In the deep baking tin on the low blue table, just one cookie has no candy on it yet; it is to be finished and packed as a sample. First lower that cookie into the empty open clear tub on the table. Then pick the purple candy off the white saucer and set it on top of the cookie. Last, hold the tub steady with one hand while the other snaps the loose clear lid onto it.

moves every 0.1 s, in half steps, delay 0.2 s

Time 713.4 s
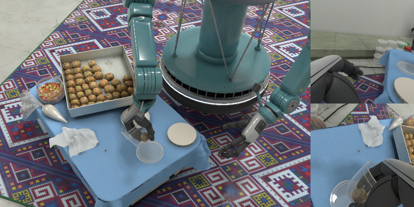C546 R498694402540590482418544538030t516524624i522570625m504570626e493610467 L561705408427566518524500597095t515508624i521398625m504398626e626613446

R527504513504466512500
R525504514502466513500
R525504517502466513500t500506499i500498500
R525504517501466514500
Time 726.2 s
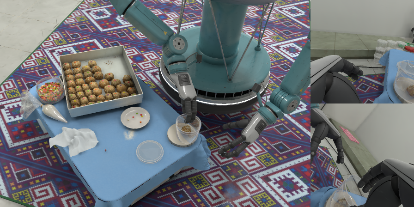C546 R529690423504597476519475405040t515519625i521574625m505574626e468607482 L561705408427566518524500597095t515508624i521398625m504398626e626613446

R454482491514510502500
R461490491511510502500
R475494493508508501500
R488496497
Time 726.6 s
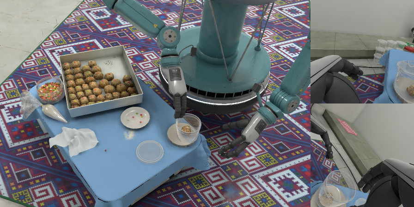C546 R520685422502599484512484402040t515519625i521574625m505574626e460604482 L561705408427566518524500597095t515508624i521398625m504398626e626613446

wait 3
Rt500499500i500502500m500500499
Rt500492501i499509502m500491495
Rt500481501i497521501m500474477
Rt500473499i495524499m501472462
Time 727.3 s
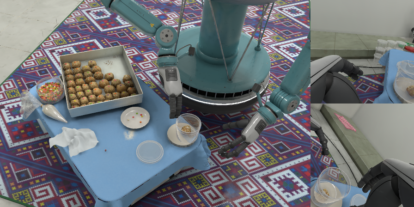C546 R519684421501599486510486402040t515519625i521575625m505574625e460603482 L561705408427566518524500597095t515508624i521398625m504398626e626613446

Rt501475497i496522496m503480458
Ri497513497m502493474
Rm500498486
hold
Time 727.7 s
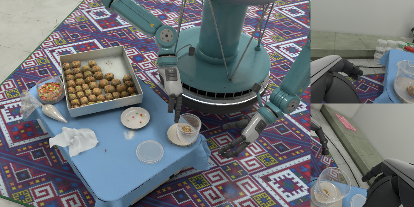C546 R519684421501599486510486402066t515492624i516602625m506544584e460603482 L561705408427566518524500597095t515508624i521398625m504398626e626613446

Rt500499500m500500496
hold
Rt500510502i500496501
R496502498t500516502i500491502
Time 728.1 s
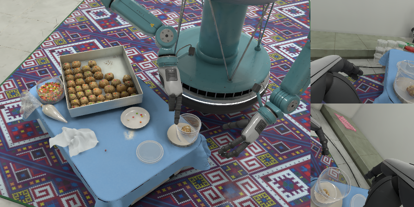C546 R519684421501599486510486402073t515487623i515606624m506543575e460603482 L561705408427566518524500597095t515508624i521398625m504398626e626613446

R490502497500502500500t500516499i500489501
R484502495502504499500t500512495i500487498
R479502495502506499500t500510488i500488493
R473502490502506499500t500511484i500487486e488492494
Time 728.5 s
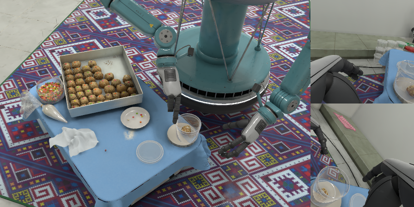C546 R517685421501599487509487401049t516505623i515593625m506543574e459603482 L561705408427566518524500597095t515508624i521398625m504398626e626613446

R467504489503508500500t501510487i501488485e488492494
R463504487503510500500t501512492i501490489e489492495
R459506488503512500500t501510497i501490495e489492498
R454506484502512499500t501511499i501491499
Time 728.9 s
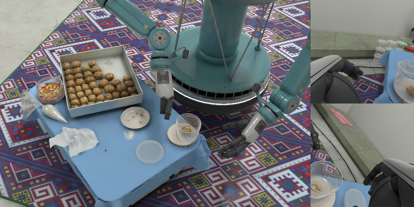C546 R511685419501599488503488401027t517518608i516576609m506543574e457601481 L561705408427566518524500597095t515508624i521398625m504398626e626613446

R451508484502512499500t501509500i502488500
R450510482503514500500i501489500
R448512483503514500500i500495500
R447514482503514500500t500504500i500496500
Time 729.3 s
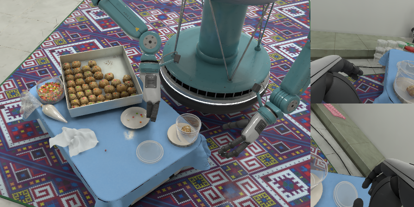C546 R501687415500599490494490401010t518529607i518564608m506543574e454599481 L561705408427566518524500597095t515508624i521398625m504398626e626613446

R447516482503514500500t500499499i501496498
R446518480504516499500t499495499i500499499e498496487
R446522480504516499500t500501500i500499500e499496486
R449526481503516500500t500503500e504500485
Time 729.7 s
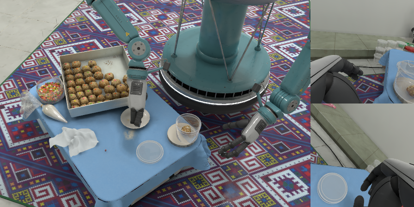C546 R489691412499600492483492402006t518530606i518560607m506543574e453598480 L561705408427566518524500597095t515508624i521398625m504398626e626613446

R450528482503514500500t500504500
R453530483503512500500t500503500
R455532483503512500500t501506497i502492496m500500498
R459536485503510500500t500499500i500499500m500500499
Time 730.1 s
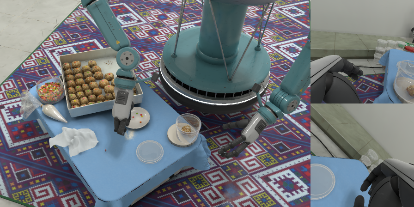C546 R478696408499600495473495404004t518533606i518560608m506543574e455599477 L561705408427566518524500597095t515508624i521398625m504398626e626613446

R459536485502510503500t500499500i500501500m500500501
R464534484502508503500t500499502
R469532485501508502500t500500501m500500501
R472530488501506502500t500501500
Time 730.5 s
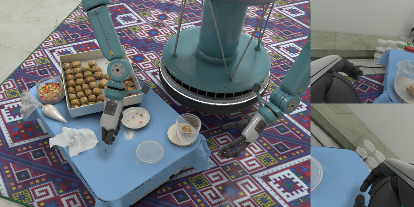C546 R470704405497600497466496406003t518533606i519559607m506543574e460602472 L561705408427566518524500597095t515508624i521398625m504398626e626613446

R476526491501506502500
R480522490
R484518492500504500500
R489512495
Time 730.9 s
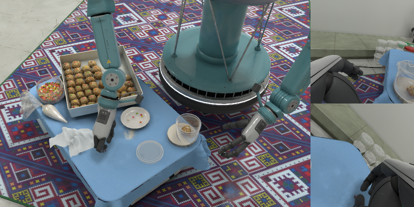C546 R464710402497600498463497407002t518534606i518560608m506543574e468604468 L561705408427566518524500597095t515508624i521398625m504398626e626613446

R494508499
R497502500501502502500
hold
R500500500500500500500
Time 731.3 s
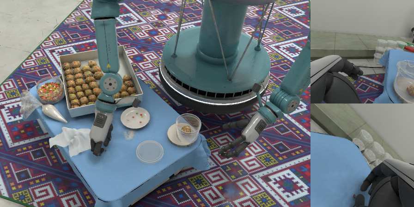C546 R463712402497600498461497408002t518534606i518560608m506543574e471605466 L561705408427566518524500597095t515508624i521398625m504398626e626613446

hold
hold
R504504499
R508508497
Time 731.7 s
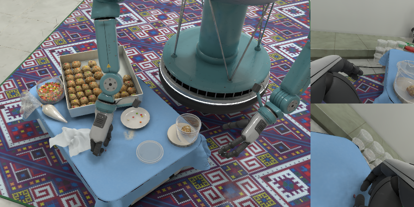C546 R463712402497600498461497408002t518534606i518560608m506543574e471605466 L561705408427566518524500597095t515508624i521398625m504398626e626613446

R505510496
R500510497
R500510500
R500508500
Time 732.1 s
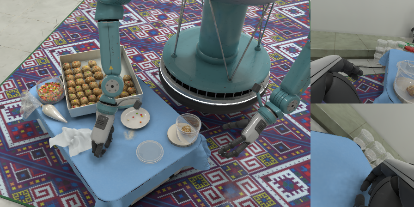C546 R464714401497600498461497408002t518534606i518560608m506543574e476606463 L561705408427566518524500597095t515508624i521398625m504398626e626613446

hold
R500502500
hold
hold
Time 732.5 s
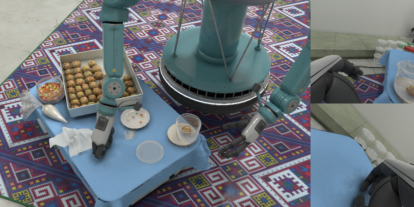C546 R464715401497600498461497408002t518534606i518560608m506543574e479606461 L561705408427566518524500597095t515508624i521398625m504398626e626613446

hold
R499500496e521498485
R500502497e535496477
R501504502
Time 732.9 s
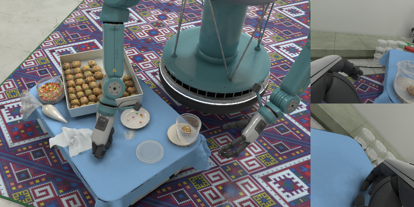C546 R464715401497600498461497408002t518534606i518560608m506543574e481606460 L561705408427566518524500597095t515508624i521398625m504398626e626613446

hold
hold
hold
hold
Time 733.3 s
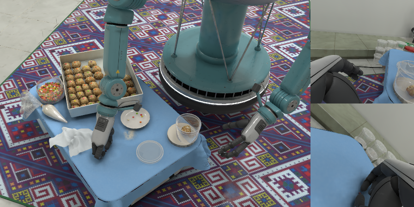C546 R464715401497600498461497408002t518534606i518560608m506543574e484606458 L561705408427566518524500597095t515508624i521398625m504398626e626613446

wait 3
R503500500
R504500499502500499500
hold
R503500500
R502500503e494502509
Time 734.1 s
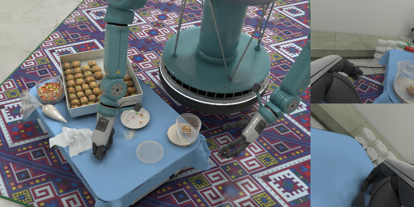C546 R464715401497600499461498408002t518535606i518560607m506543574e484606458 L561705408427566518524500597095t515508624i521398625m504398626e626613446

R504500505e485504516
R503500508e480504520
R503500508e480504520
R501500509e483504517
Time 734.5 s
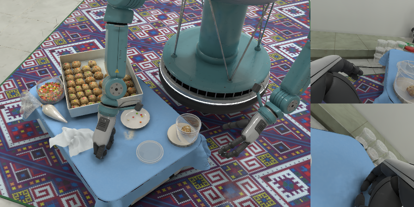C546 R465715402497600499461498408002t518535606i518560607m506543574e482606461 L561705408427566518524500597095t515508624i521398625m504398626e626613446

R500500507e486504515
R502500506e489502513
R504500505e491502509
R502500506e493502508
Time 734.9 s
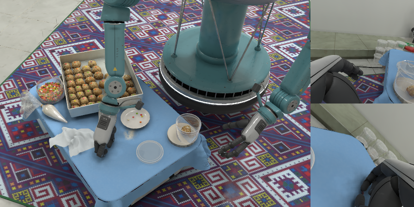C546 R465715403497600499461498408002t518535606i518560607m506543574e479607464 L561705408427566518524500597095t515508624i521398625m504398626e626613446

Re496502505
hold
hold
hold
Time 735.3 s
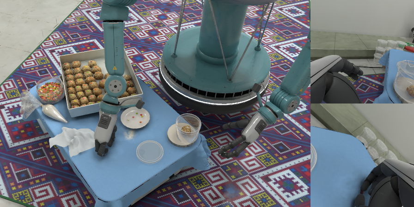C546 R466715404497600499461498408002t518535606i518560607m506543574e478607465 L561705408427566518524500597095t515508624i521398625m504398626e626613446

R500500497
R499498496
Ri499500501
hold
hold
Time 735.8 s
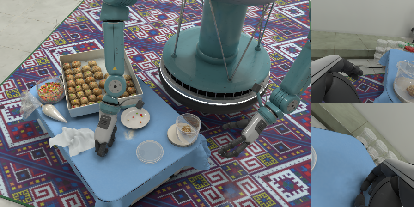C546 R465715404497600499461498408002t518535606i518560608m506543574e478607465 L561705408427566518524500597095t515508624i521398625m504398626e626613446

R499500498
R498500497i500500499
R498500497
R498500497
hold
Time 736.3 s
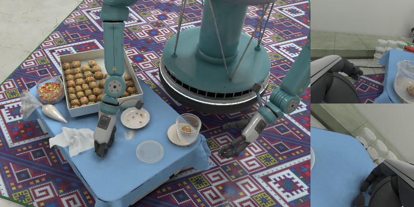C546 R465715403497600499461498408002t518535606i518560608m506543574e478607464 L561705408427566518524500597095t515508624i521398625m504398626e626613446

R499502498
hold
R502502499
hold
